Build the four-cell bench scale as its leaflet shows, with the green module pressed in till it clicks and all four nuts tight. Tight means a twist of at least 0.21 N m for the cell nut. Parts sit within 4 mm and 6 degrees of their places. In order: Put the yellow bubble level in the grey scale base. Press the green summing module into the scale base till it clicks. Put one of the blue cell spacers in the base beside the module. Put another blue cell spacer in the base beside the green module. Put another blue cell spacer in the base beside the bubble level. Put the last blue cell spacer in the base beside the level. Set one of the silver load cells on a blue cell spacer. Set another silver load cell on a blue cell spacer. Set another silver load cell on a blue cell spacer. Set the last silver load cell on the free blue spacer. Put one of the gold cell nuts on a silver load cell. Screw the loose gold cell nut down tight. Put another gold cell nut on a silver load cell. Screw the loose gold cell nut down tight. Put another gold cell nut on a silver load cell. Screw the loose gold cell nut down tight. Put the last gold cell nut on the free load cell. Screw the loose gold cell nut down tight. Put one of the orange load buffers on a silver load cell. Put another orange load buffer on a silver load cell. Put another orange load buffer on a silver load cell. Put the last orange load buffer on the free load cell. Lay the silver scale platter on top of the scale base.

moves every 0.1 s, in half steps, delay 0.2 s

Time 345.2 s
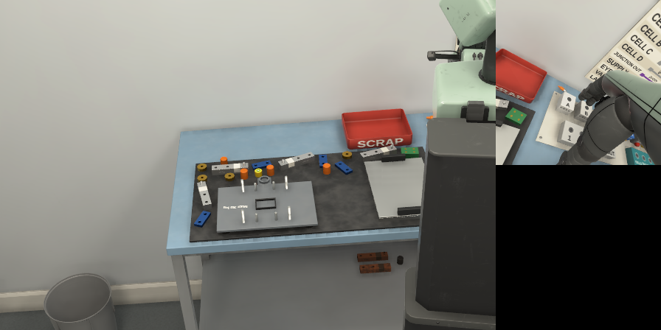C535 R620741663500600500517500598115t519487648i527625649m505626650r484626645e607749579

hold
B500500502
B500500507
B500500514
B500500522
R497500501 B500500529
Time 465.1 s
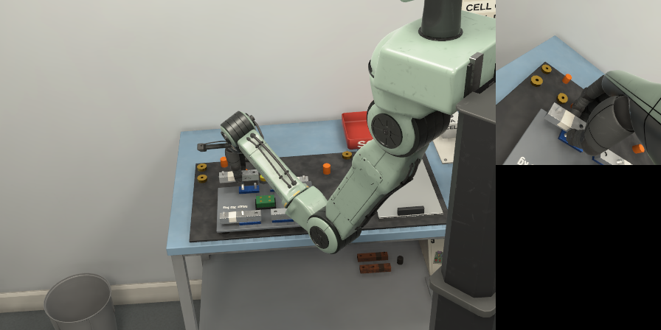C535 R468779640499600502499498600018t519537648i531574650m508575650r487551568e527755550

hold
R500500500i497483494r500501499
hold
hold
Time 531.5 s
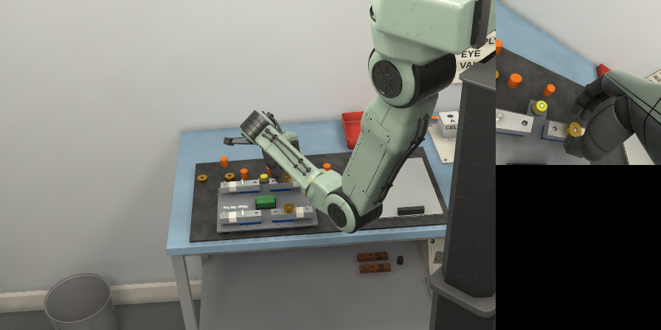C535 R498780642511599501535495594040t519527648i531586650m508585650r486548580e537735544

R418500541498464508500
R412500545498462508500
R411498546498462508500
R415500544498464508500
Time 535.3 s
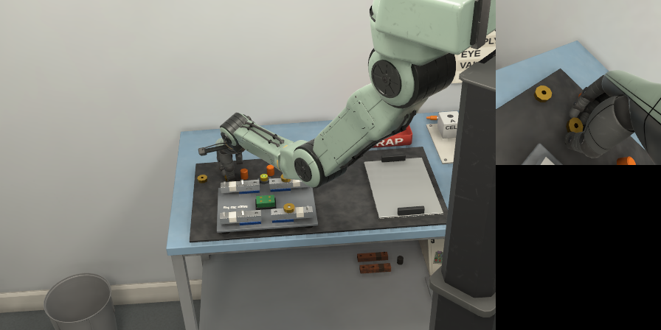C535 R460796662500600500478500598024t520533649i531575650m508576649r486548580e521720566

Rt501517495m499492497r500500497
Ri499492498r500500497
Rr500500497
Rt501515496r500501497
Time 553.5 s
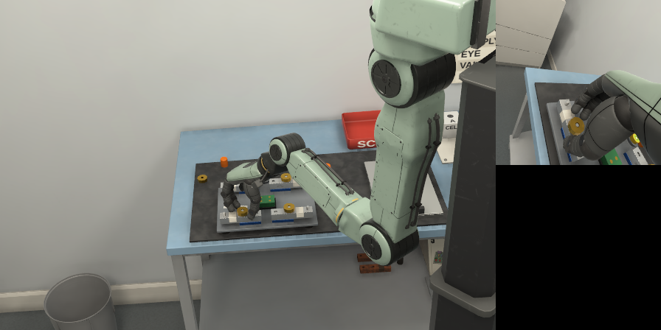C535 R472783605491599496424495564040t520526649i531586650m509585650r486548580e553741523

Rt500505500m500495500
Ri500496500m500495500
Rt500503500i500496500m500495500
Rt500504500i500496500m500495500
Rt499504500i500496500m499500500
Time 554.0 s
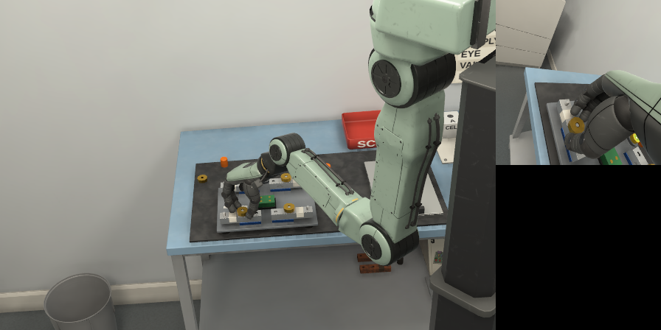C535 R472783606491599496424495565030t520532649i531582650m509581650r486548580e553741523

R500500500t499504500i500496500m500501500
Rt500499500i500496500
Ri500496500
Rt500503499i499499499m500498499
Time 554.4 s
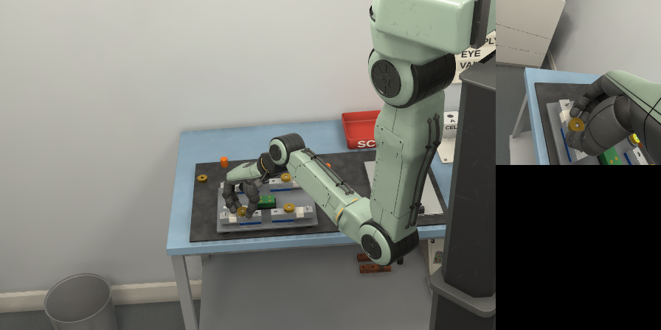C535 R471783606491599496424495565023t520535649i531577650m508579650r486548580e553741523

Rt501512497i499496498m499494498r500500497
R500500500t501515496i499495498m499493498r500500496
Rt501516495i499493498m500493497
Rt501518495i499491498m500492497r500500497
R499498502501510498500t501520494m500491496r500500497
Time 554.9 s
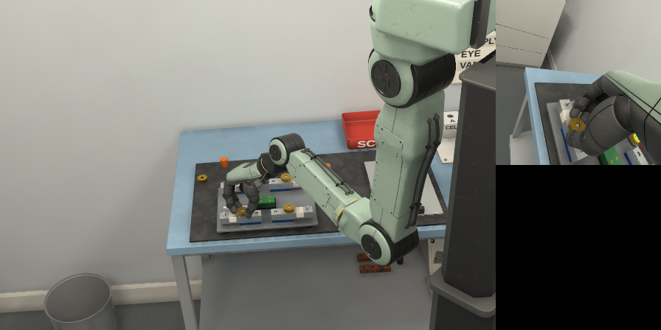C535 R471784605491599496424495565020t520537648i531575649m508578649r486548577e553741523

R498498499504522497500m499491497r500500497
R498498499504534495500t502523492i498490496m499490496r500501497
R498500499505544494500t503524492m499489496r500501497
R498500499506550492500t503519494i498493497m500490496r500501497
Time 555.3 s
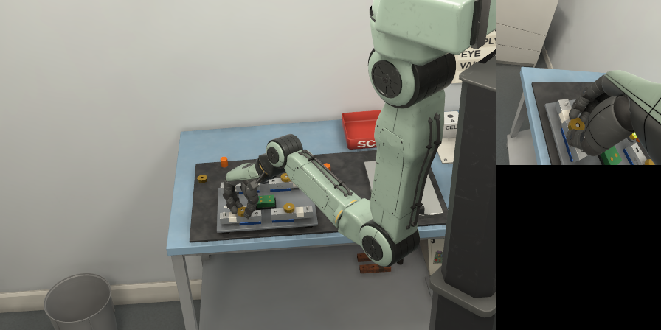C535 R471784605492600498429496571019t519537648i531573649m508578649r486548573e554741522

R498500499504554491500t504521494i498492498r500501497
R498500499504556491500t505524492i498491497m499488495
R499498502504556491500r500501498
R499500502502562487500t505519494i499492498m499489496r500502498
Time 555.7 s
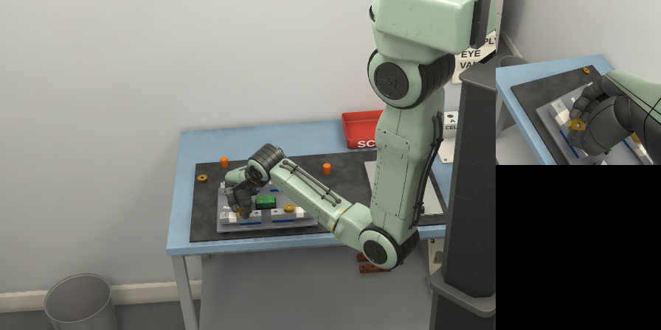C535 R471784605497600503459496591019t517538648i531573649m509578650r486550570e553741522

R499500502500568487500t506522493i499491498m499487495
R499498502501560489500t507525491i498490497m499485494
R501498503499542493500t508527490i497489496m499484493
R502498501498522495500
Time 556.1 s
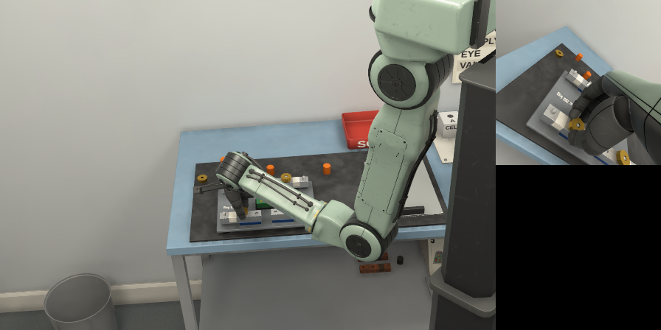C535 R470784606507600504505496600018t516538648i531572649m508579650r486552567e542739527

R504498500499508497500t510527490
hold
hold
R504498500498516499500
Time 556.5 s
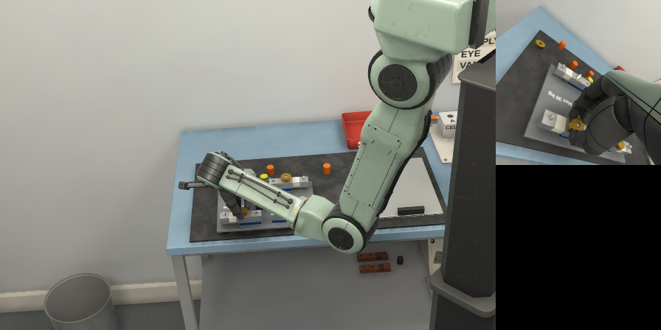C535 R470784606511599502524495597017t515539648i531572649m507578650r486552567e535737530

R504498502498532499500
R504498502500538500500
R504498500500536500500t511527490
R504498500498522499500
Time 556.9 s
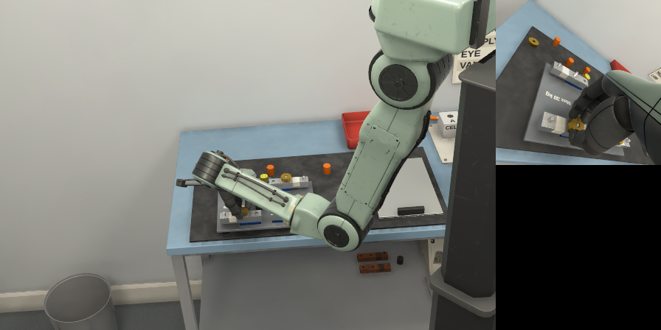C535 R470783606511599501535495594017t516539648i531572649m507578650r486552567e531736532

hold
hold
Rt510521493i498492497m500488495
Rt503507498i499497499m500496498
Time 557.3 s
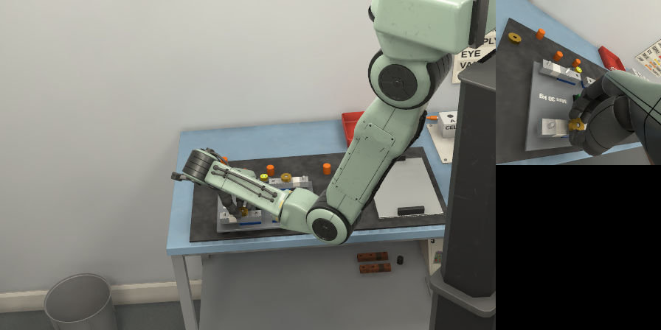C535 R470783606511599499550495587017t515539648i531572649m507578650r486552567e527734535

Rt500499500i500501500m500501500
hold
Ri499501500m500501500
Rt501500500i499500500m500501500
Rt500498500i499502500m500503500
R503502499500500500500t502492500i499507500m500506500r500498504
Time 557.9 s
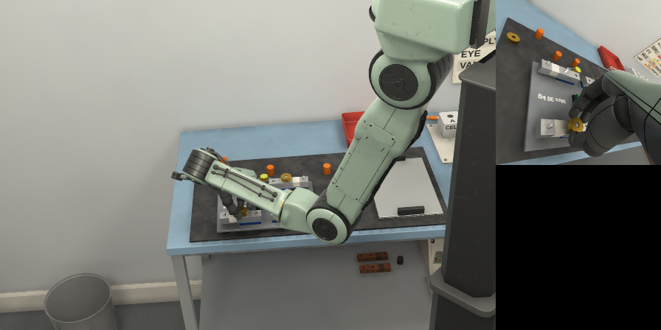C535 R470783606511599499550495586022t515536648i532575649m507580650r486552567e527734535

Rt503489500i499510500m501507500r500498506
Rt503493500i499509500r500499506
Ri500504500m501501500r500499507
Rt501500500m500498500r500499506
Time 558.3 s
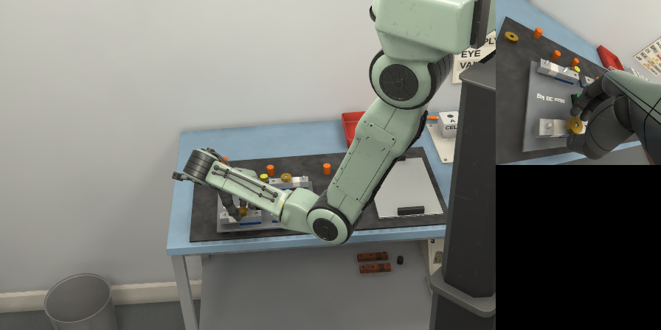C535 R471783606511599499551495586035t517529648i531582650m507585650r486550570e527734535

Rm500498500r500498505
Rr500499503
hold
hold
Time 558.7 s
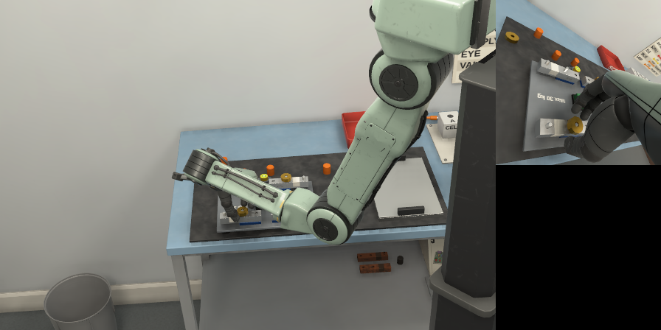C535 R471783606511599499550495586040t519526648i531586650m508586650r486549578e527734535

R500498500
R499488502
R497476505500498500500
R489458519499492502500
R478446536499484502500
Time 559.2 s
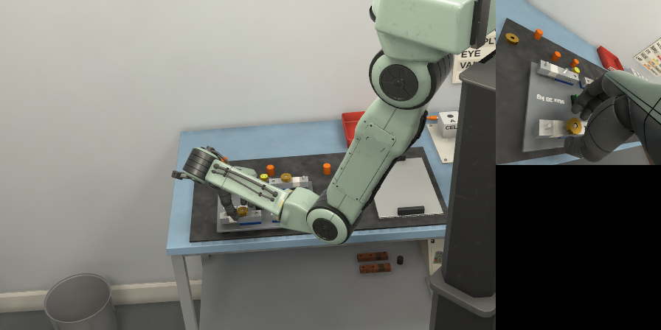C535 R470782606511599499550495586040t519526648i531586650m508585650r486548580e527734535

R467454560499476502500
R456472579500470504500
R452488588499468506500
R448496590499466506500
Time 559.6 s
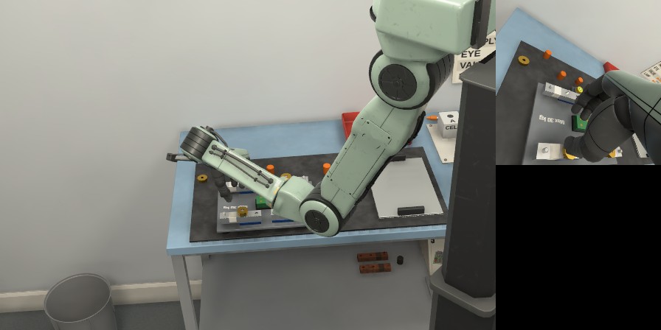C535 R465772616510600500537497593040t519526648i531586650m508585650r486548580e523732539

R447498592501464507500
R449502593500462509500
R451516590500464509500
R452530586501468507500
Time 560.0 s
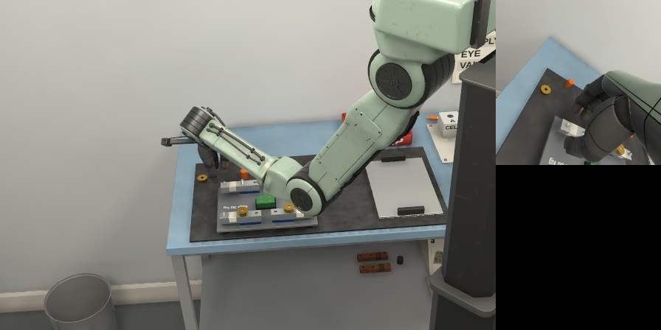C535 R455771634506600500515499599040t519526648i531586650m508585650r486548580e517726550

R460540570499472506500
R471544552499478506500
R475546543502482505500
R478540536502486505500
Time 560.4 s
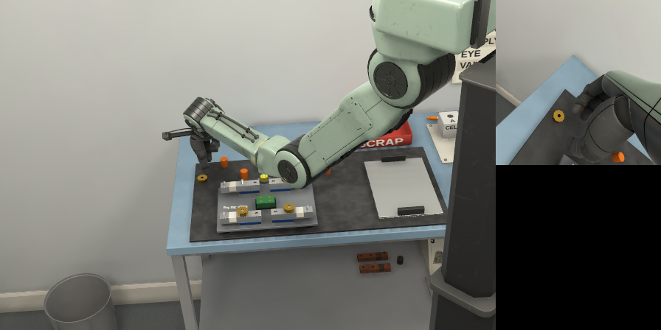C535 R444778654503600499488501599040t519526648i531586650m508585650r486548580e512717563

R484532528500490504500
R490522517501494503500
hold
hold
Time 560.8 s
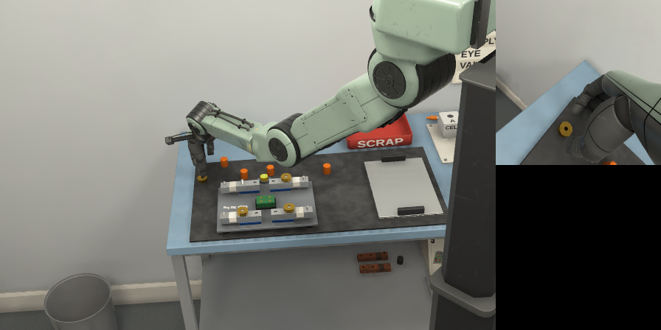C535 R439786661501600499479501598040t519526648i531586650m508585650r486548580e507709571

hold
hold
hold
R500500500e504512497
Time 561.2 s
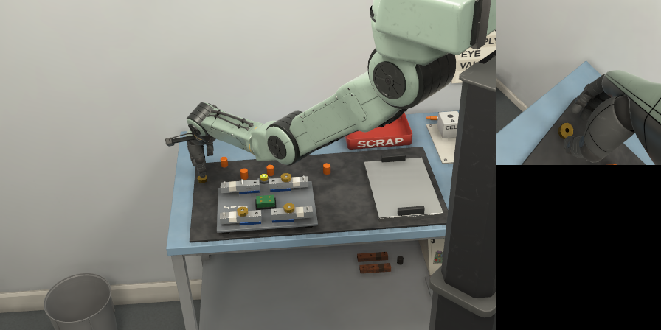C535 R439786661500600500478500598040t519526648i531586650m508585650r486548580e507708572

R500498500e504526495
Re506536496
Re504540495
Re504542495
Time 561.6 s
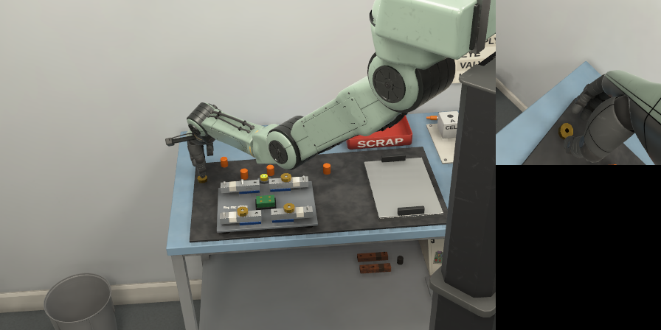C535 R439786661500600500478500598040t519526648i531586650m508585650r486548580e507710571

R500500500e504540497
Re503536499
R500500500e502532501
Re500524500
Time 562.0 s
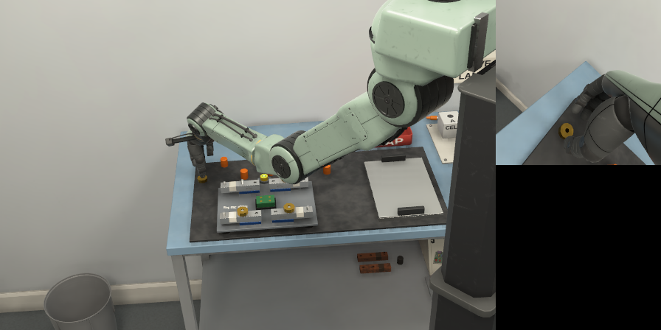C535 R439786661500600500478500598040t519526648i531586650m508585650r486548580e508720570

R500502500
hold
R500500500
hold
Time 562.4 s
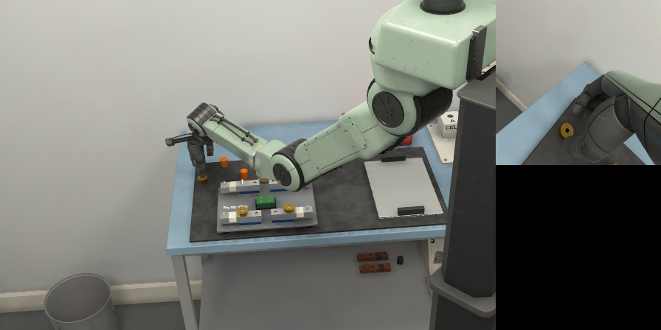C535 R439786661500600500478500598040t519526648i531586650m508585650r486548580e509725570

hold
hold
R500508500
R502518501
R502532501
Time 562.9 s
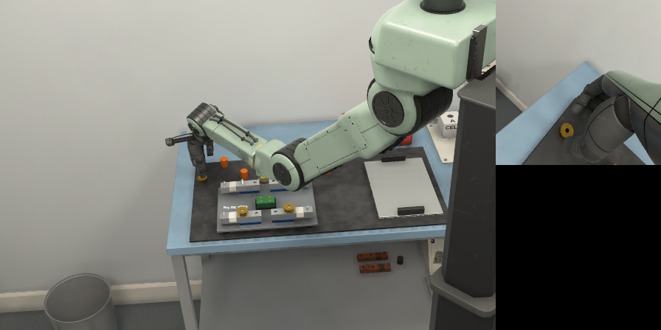C535 R439786661500600500478500598040t519526648i531586650m508585650r486548580e509724570

R500538500
R500534500
R500522500
R500510500
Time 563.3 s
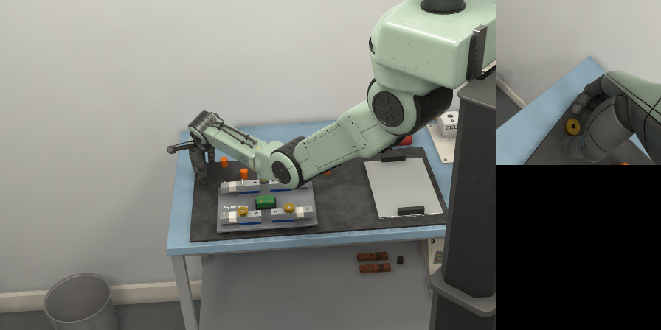C535 R439794661500600499478501598040t519526648i531586650m508585650r486548580e508724571

hold
R500500500500498500500
hold
hold
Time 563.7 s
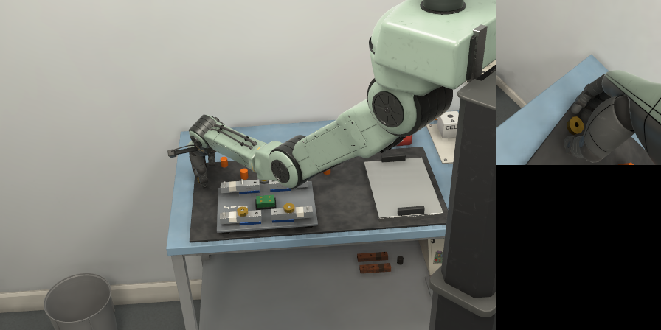C535 R439796661500600500478500598040t519526648i531586650m508585650r486548580e508723571

Rm500499500
Rt501504500i500496500m500495500
hold
Ri500496500m500495500
Rt500503500i500496500m500495500
Rm500495500
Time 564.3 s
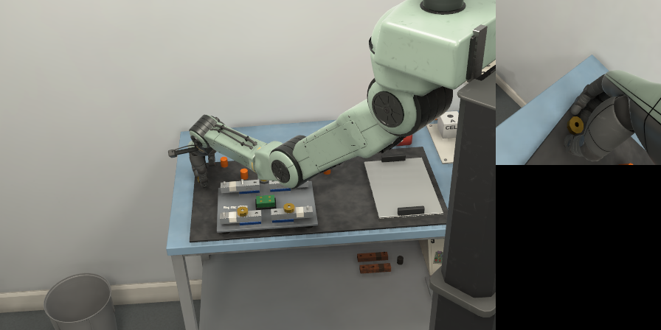C535 R439796661500600500478500597034t519529648i531583650m508582650r486548580e508723571

Rt500503500i500496500m500495500
Rt500503501i500496501m500501500
hold
Rt500498500i500495500
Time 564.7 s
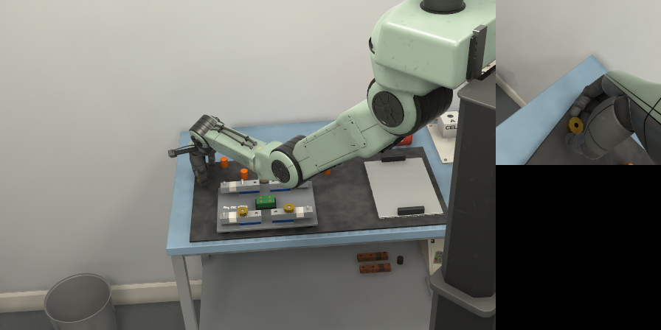C535 R439796662500600500478500597026t519532648i531579650m508576650r486548580e508723571

Ri500493500
Rt500503499i500497499m500499499
Rt501512498i499496498m500496498r500500498
Rt501515497i499495497m500494498r500500496
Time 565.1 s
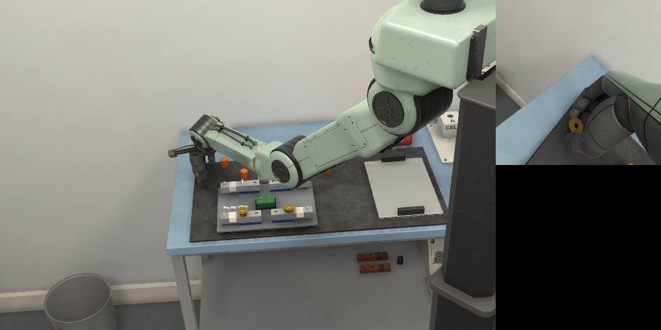C535 R439796662500600500478500597026t519531649i531574651m508578650r486548580e508723571

hold
Rt501513497i498492498m500494499r500500496
R501498498t502516496i498491498m500493498r500500497
R510488494t502517495i498491497r500500497
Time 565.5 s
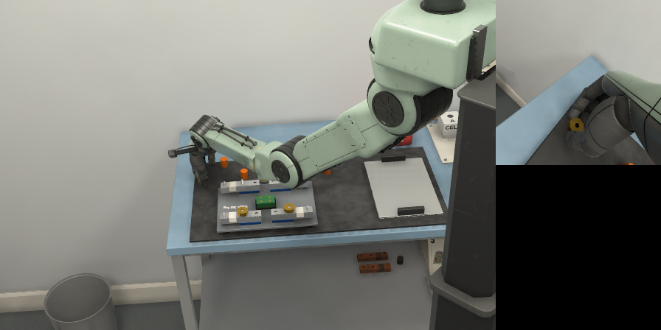C535 R439796661500600499478501597020t519535648i531573649m508576649r486548576e508723571

R519476487m500492497r500501497
R529464481500498500500t502518495i499490497r500501497
R536456475500496500500t502520494i498489496m499491496r500501497
R541450471t502523492i498488495m499489495r500501497
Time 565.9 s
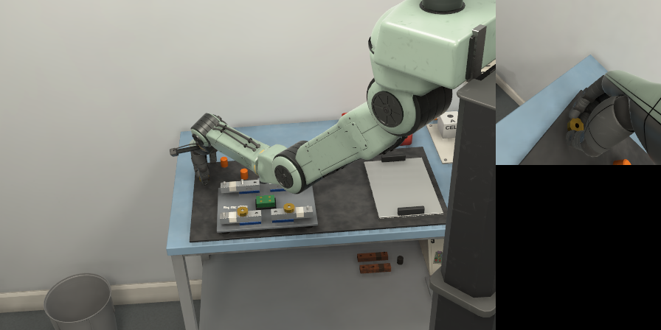C535 R441793660500600500478500597019t519536648i531573650m508576649r486549572e511727569

R547450467498496499500
R555450464498496499500i498488496r500501498
R561452460498496499500r500502499
R566462454498494499500
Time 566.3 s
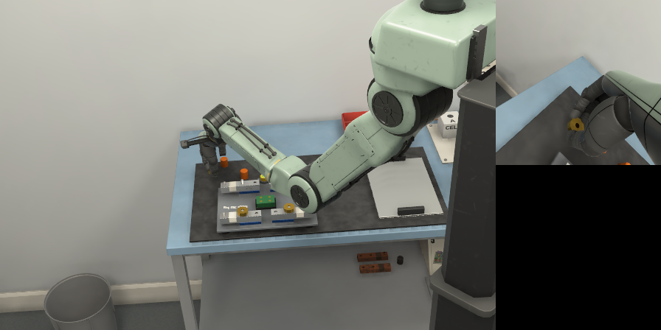C535 R450783654500600500475500597019t519536648i531572649m508576649r486550569e519736561

R569476453498494499500
R556496460498496499500
R539514474
R520526485497498496500
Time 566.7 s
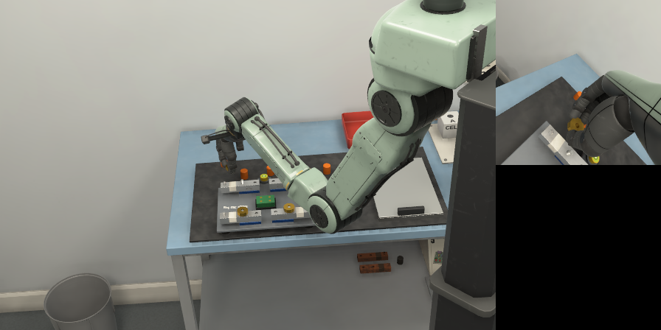C535 R465774644499600500471499596019t519536648i531573650m508576649r486552568e529744552

R507524494
R502516501t501516496i498492498m500492497
Rt501515496
R500498500
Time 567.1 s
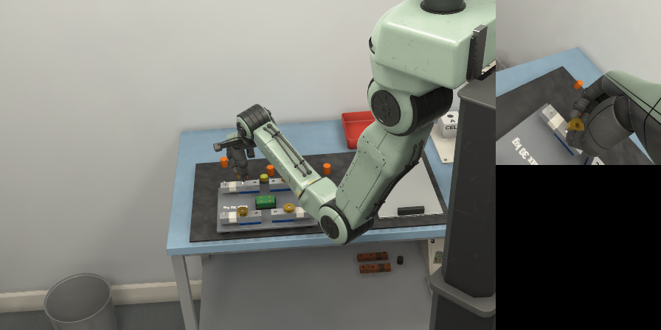C535 R470778640500600500470501595019t519536648i531573650m508576649r486552568e534747548

Ri499492497
hold
hold
R498502499503500499500
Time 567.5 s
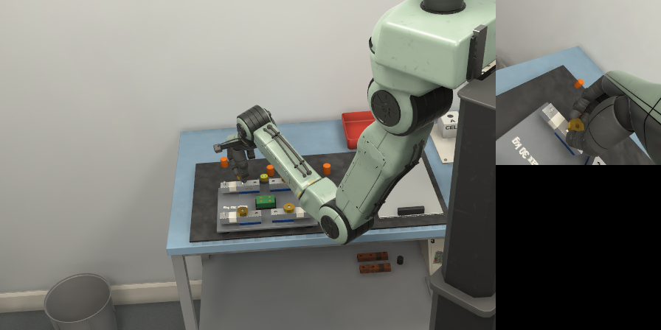C535 R470779640500600499470501595019t519536648i530573650m508576649r486552568e534747548

R498504499504498500500
R498510499503498499500
R498514499
R498514499
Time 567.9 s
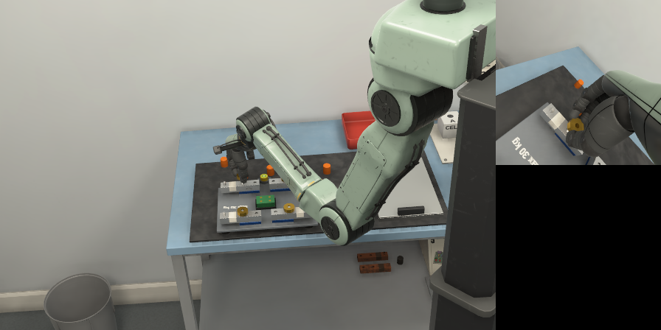C535 R470779640501600501469499595019t519536648i531572650m508576649r486552568e534747547

R500510500
hold
hold
R500502500t501513497i499495499m500494498
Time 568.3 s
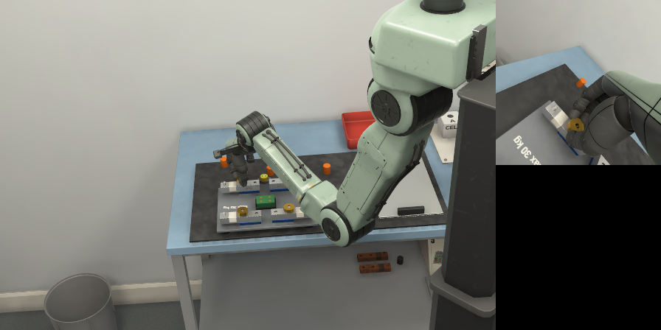C535 R470782640501600501469499595019t519536648i531572650m508576649r486552568e534748547

Rt500504499i500498499m500498499
Rt500499500i500501500m500501500
hold
Rt500499500i500501500m500501500
Ri500501500m500501500
Rt500497500i500503500m500503500
Rt500493500i500509500m500507500r500498503
Rt501493500i500510500m500507500r500497507
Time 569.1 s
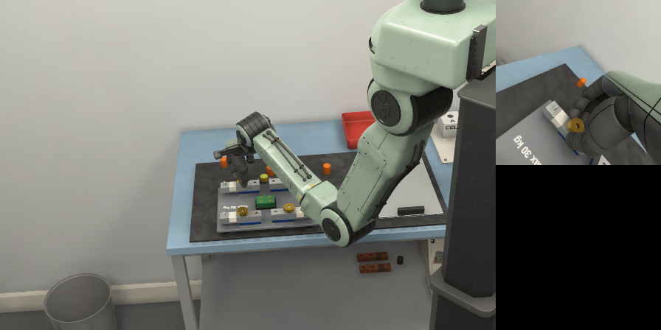C535 R470783640501600501469499595024t519533648i531575650m508578649r486552568e534748547

Rt501496500r500497508
Rr500499507
Rr500500505
Rr500500503
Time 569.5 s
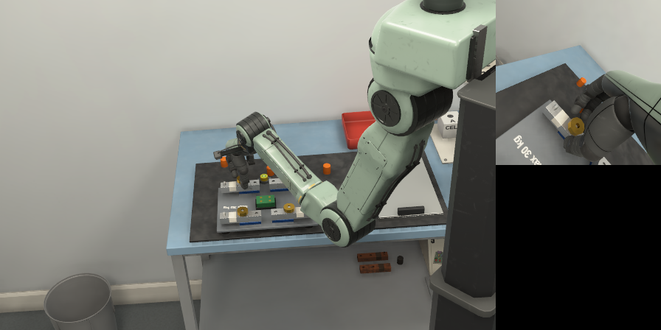C535 R470783640501600501469499595039t519527648i531585650m508586649r486549575e535748547

R500498504499500502500
R500498509498500504500r500500501
R499500511
R495500511
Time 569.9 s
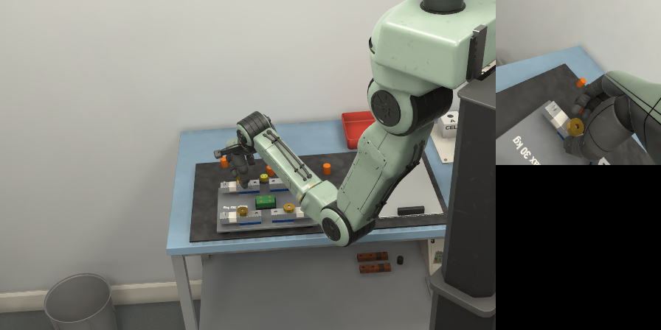C535 R470782641500600501469499595040t519526649i531585650m508586649r486549579e535748547

R481498511
R467498513
R467500527t501504500
R477500538
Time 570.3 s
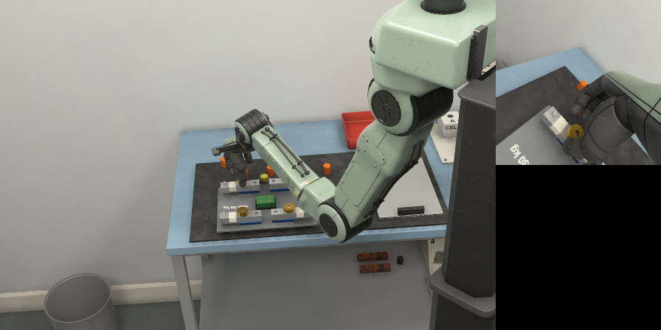C535 R468782643500600500469500595043t519523649i531585650m508586649r486549579e533746549

R501500545t499509499
R524500542500500500500t497508499
R543498521t494506499
R548500492
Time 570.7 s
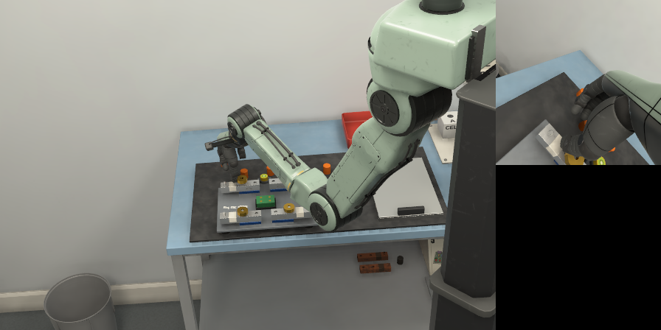C535 R464782650500600500469500595038t524528649i531585650m508586649r486549579e529743555

R535502468t497497500
R515502459t499495500
R494504457t501492501
R476504462t503491502
